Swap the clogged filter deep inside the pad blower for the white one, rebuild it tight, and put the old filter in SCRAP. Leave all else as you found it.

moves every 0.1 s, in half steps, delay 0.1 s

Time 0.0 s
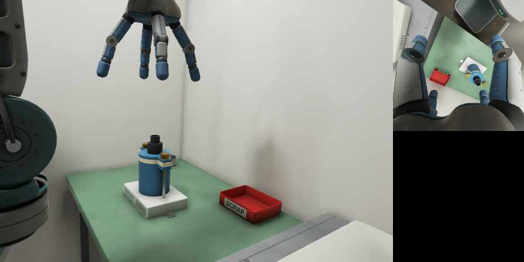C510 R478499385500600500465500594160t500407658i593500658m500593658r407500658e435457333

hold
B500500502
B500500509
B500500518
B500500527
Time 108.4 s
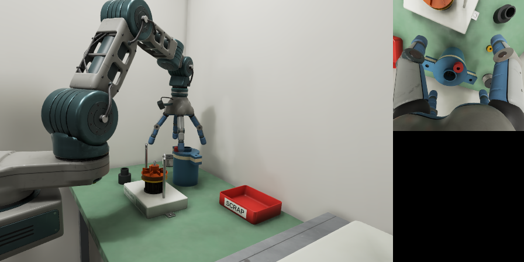C510 R487556482500600500482500598160t500407658i595500657m500592658r406500657e457468420

R500492496t500512500i487500500m500488500r512500500
R496484489500502500500t500512500i488500500r512500500
R490476474500508500500t500511499i489500499m500490499r511500499
R483468458500512500500t500511500i489500500m500489500r511500500
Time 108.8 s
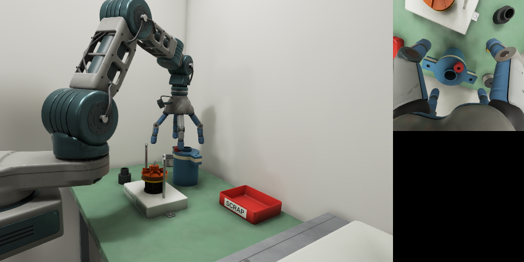C510 R487555481500600500482500598151t500415658i586500658m500585658r414500658e457467419

R477464438500516500500t500512500i488500500m500489500r511500500
R472464423500520500500t500512500i488500500m500488500r512500500
R469468415500522500500t500512500i488500500m500489500r511500500
R467474414499524502500t500512500i488500500m500489500r511500500
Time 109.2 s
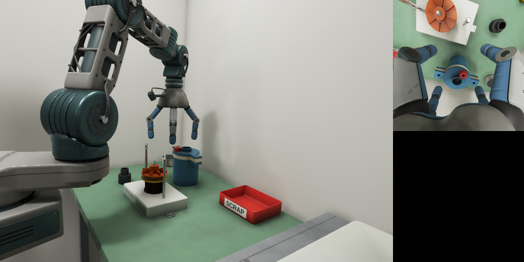C510 R482548469500600500494500600121t500431658i571500658m500571658r429500658e452461406

R467486414499524502500t500505500i489500500m500489500r511500500
R468500417497522501500t500505500i495500500m500496500r505500500
R472520427497518501500i496500500m500495500r505500500
R479540443499514502500i497500500
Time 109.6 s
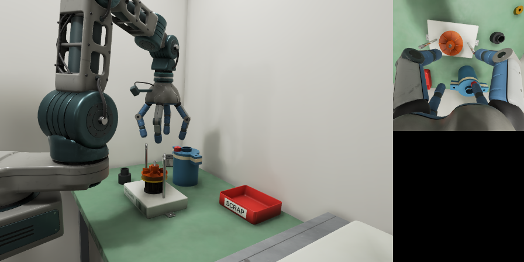C510 R476544451501600501511499599100t500441658i559500658m500560658r441500658e446457388

R487560464499510502500t500506499i490500499m500490499r510500499
R492572479499506502500t500503500i496500500m500497500r504500500
R496576489t500499500i501500500m500500499r499500500
R500572496m500503500
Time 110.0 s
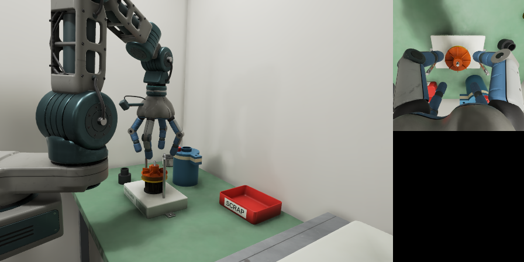C510 R473556442500600500519500598088t500447657i552500657m500554657r447500657e445457384

R500570500r497500500
R499570502
R500566500501500498500
R501560498
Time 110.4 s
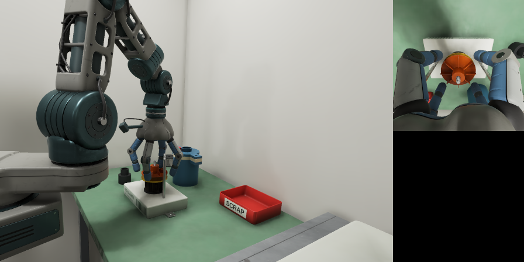C510 R472572442499600500519500598094t500444657i556500657m500556657r444500658e449458393

R500542500
R500524500t500506500i494500500m500494500r506500500
R500510500t500512500i488500500m500488500r512500500
R500506500t500512500i488500500m500488500r512500500
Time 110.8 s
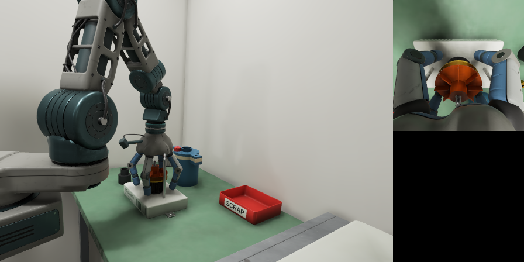C510 R472581441500600500519500598092t500445657i555500658m500556657r444500658e452460400

Rt500512500i488500500m500488500r512500500
Rt500512500i488500500m500488500r512500500
Rt500504500i496500500m500495500r505500500
Rt500504499i493500499m500493499r507500499
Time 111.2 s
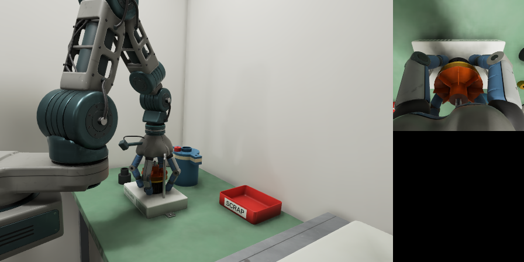C510 R472582441500600500519500598066t500458658i543500658m500543657r457500658e453461400

Rt500504500i495500500m500496500r505500500
Rt500504499i494500499m500495499r506500499
R500498500t500508497i489500496m500489496r511500496
R500484500t500512496i482500493m500482493r518500493
R500466500t500511496
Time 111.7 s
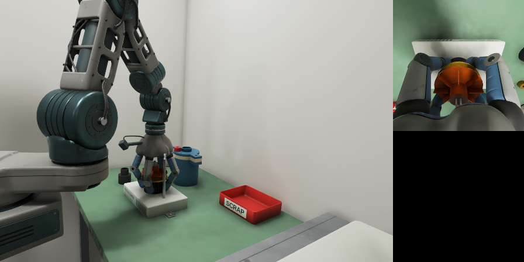C510 R472582441500600500519500598052t500465657i535500657m500536657r465500657e453461400

R500440500
R500418500
R500406500
R501404498e481494444
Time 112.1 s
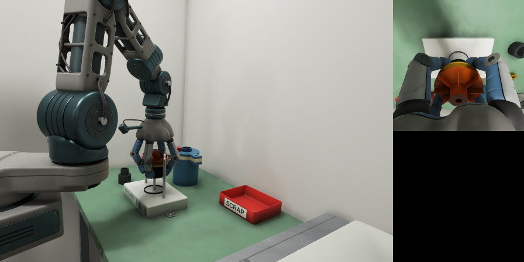C510 R472570442500600500519499598051t500465656i535500657m500535657r465500657e448458392

R510402491
R520404478
R543424455
R565450434
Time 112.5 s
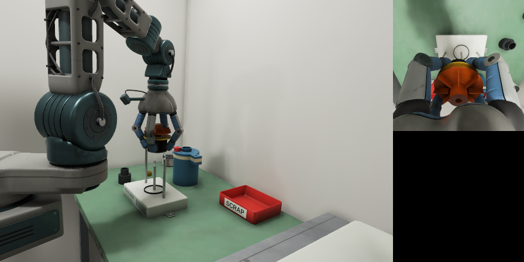C510 R475548438500600501519499598051t500465656i535500657m500535657r465500657e444457379

R582480415499498502500
R586504411
R585532414498498499500
R578554420
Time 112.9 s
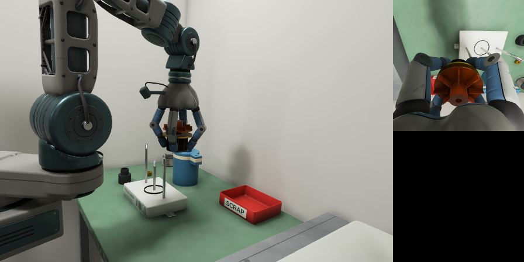C510 R490544423499600501518500598051t500465656i535500657m500535657r465500657e444457372

R566578433
R554598445
R538614462499498497500
R524622473
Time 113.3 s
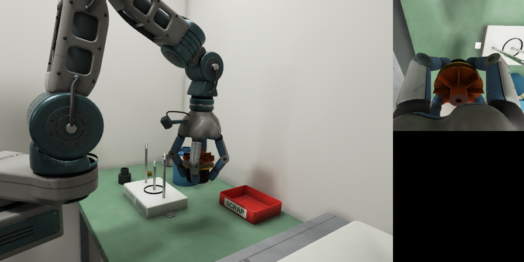C510 R505559409499600500518500598051t500465656i535500657m500535657r465500657e454458374

R513620486
R508608492501500498500
R501578498
R499548502t500508498i487500496m500488496r512500496
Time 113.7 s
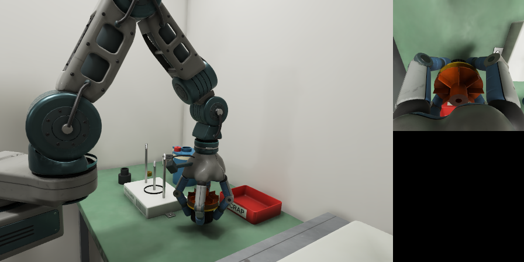C510 R509586405499600500517500599051t500465656i535500657m500535657r465500657e469464381

R498522504t500503499i496500499m500496499r504500499
R499510502t500499500i501500500m500501500r499500500
Rt500497500i503500500m500503500r497500500
Rt500495500i505500500m500505500r495500500
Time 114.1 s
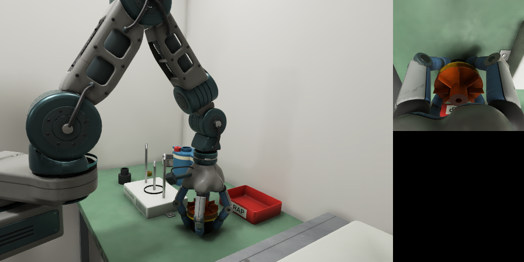C510 R509591405500600500517500599054t500464657i536500657m500537657r464500657e473467383

Rt500482500i518500500m500518500r482500500
Rt500481500i519500500m500518500r481500500
Rt500486500i515500500m500514500r485500500
hold
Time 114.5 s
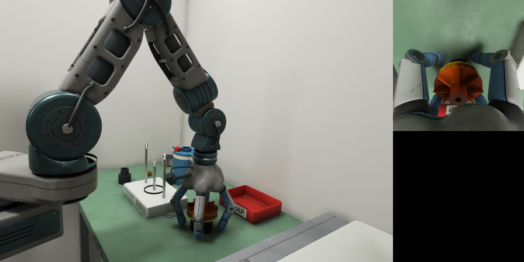C510 R508591405500600500517500599086t500447657i552500657m500552657r448500657e473467383

hold
R500486500
R500466500e478488480
R498438499
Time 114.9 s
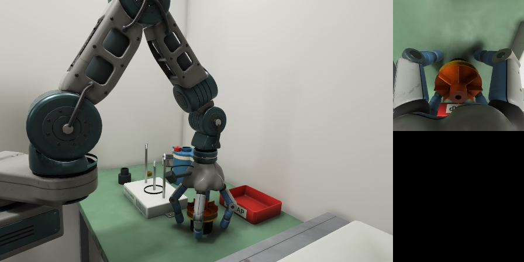C510 R508589405500600500517500599093t500444657i556500657m500556657r444500657e472466383

R498418499
R499406502
R499402508t500505500i495500500m500495500r505500500
R495398526
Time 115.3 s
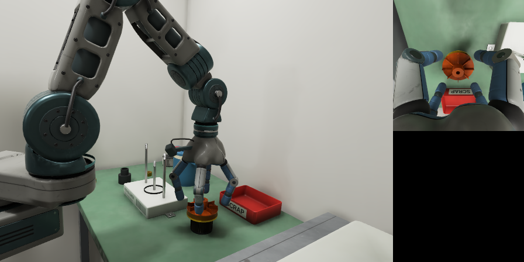C510 R508574405501600500517500599093t500444657i556500657m500556657r444500657e462461376

R489398552i495500500r505500500
R480414583t500504500i495500500m500495500r505500500
R473434604t500504500i495500500m500495500r505500500
R472456616t500504500i495500500r505500500
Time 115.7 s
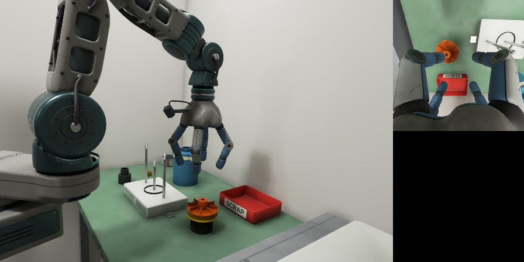C510 R506554415501600500517500599083t500449657i551500657m500551657r449500657e453458375

R470472622i495500499m500496499r505500499
R468486626i498500500m500499500r502500500
R468494626t500503500i495500500m500496500r504500500
R469500624t500499501i500500501m500501501r499500501
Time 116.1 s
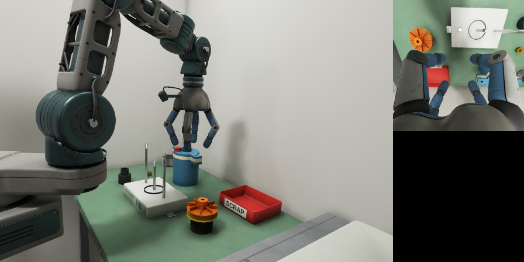C510 R499547440500600500517500599075t500453657i546500657m500546657r454500657e454459389

R469504624t500500501i501500500m500500501r499500500
R469508624
R469512624
R469516624e505534594
